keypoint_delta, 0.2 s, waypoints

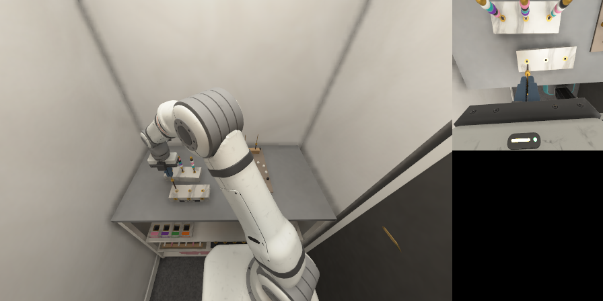R -264 565 436, 0 100 1, 100 0 3, 3. Base. Camera 1617, 0 69 72, 100 0 0

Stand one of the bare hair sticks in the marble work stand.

R498511503506501499497501499 B500500500
